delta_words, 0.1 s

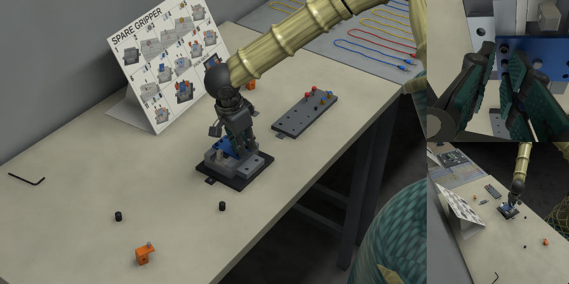R 81 1079 1322, 25 96 16, -54 0 84, 17. Base. Camera 1164, 0 63 78, 100 0 0

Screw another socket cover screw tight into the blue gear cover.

R left 5 up 1 away 4 ccw 27 B500500500
